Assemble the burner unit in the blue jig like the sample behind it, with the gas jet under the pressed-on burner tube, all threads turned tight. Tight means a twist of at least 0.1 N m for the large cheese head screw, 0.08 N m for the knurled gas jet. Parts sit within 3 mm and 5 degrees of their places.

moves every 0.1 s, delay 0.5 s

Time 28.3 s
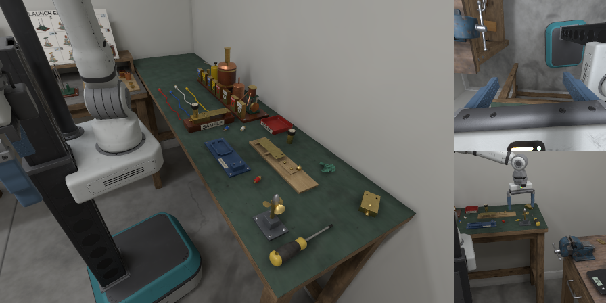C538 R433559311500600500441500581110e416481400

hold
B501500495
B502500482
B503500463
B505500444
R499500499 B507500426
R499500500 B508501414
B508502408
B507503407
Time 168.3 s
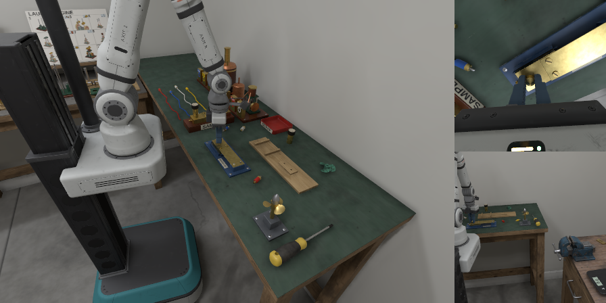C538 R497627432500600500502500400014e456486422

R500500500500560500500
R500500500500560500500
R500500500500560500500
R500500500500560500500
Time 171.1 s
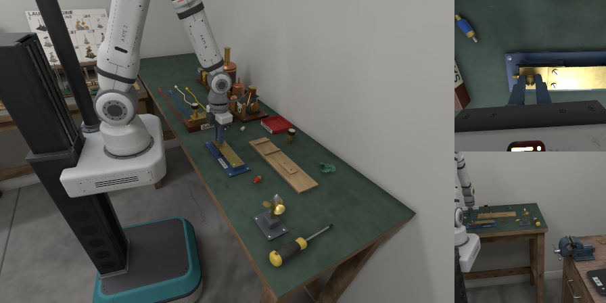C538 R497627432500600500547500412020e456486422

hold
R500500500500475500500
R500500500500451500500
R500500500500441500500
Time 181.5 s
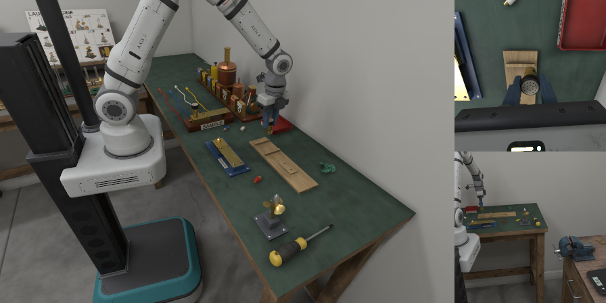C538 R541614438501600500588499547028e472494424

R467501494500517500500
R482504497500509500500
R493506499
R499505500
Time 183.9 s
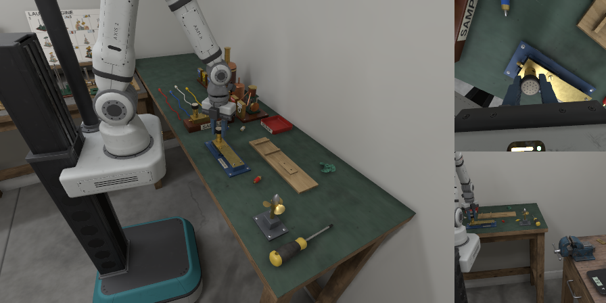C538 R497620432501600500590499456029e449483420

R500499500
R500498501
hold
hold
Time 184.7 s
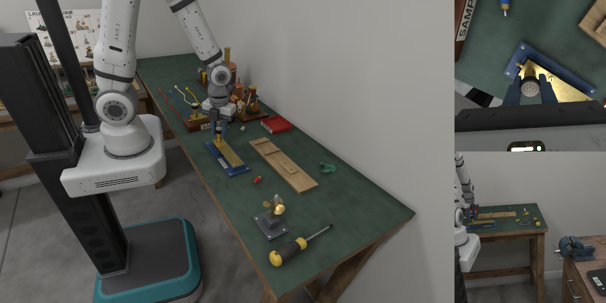C538 R497621432500600500590500456028e449484420

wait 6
R500499500500500500531
R500500500
hold
hold
hold
hold
hold
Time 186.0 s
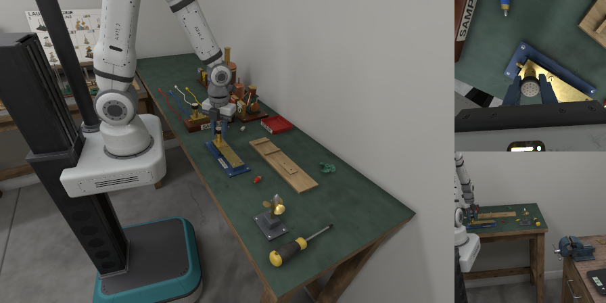C538 R497621432500600500590500456029e449484421

R500492500
R500481500
R499469499
R497461499
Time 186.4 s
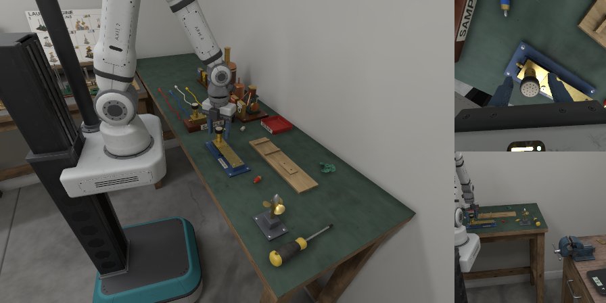C538 R497621432500600500590500456059e449484421

R494462498
R490469498
R490478498
R491485498
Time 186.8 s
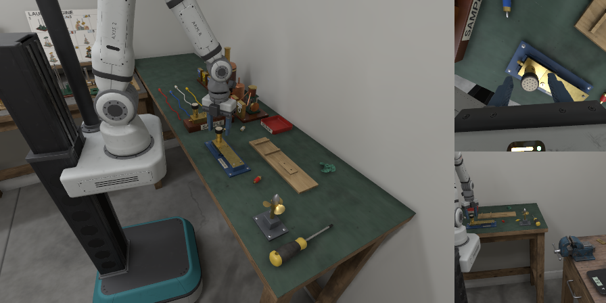C538 R497616432500600500590500456059e445483420

R495492498
R498497499
hold
hold
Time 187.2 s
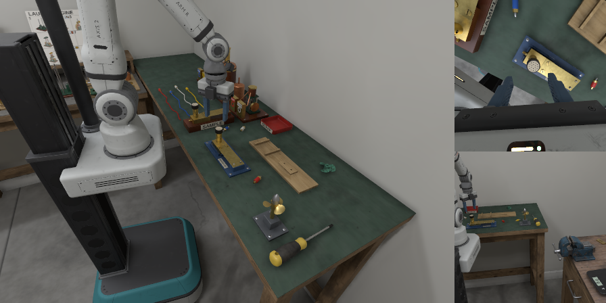C538 R494601431501600500590500456059e429480416

hold
hold
hold
hold
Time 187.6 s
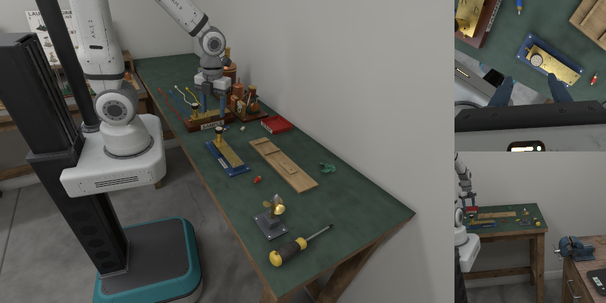C538 R492598430500600500590500456059e423479414

hold
hold
hold
hold
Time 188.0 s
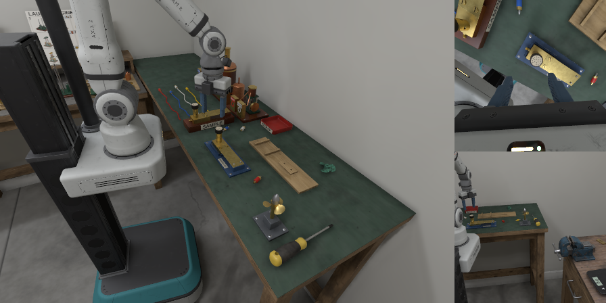C538 R492598430500600500590500456059e423479414

hold
hold
hold
hold
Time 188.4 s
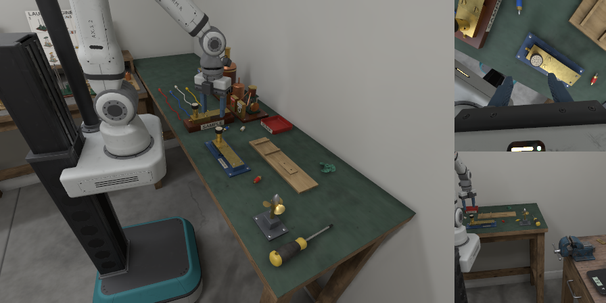C538 R492598430500600500590500456059e423479415

done
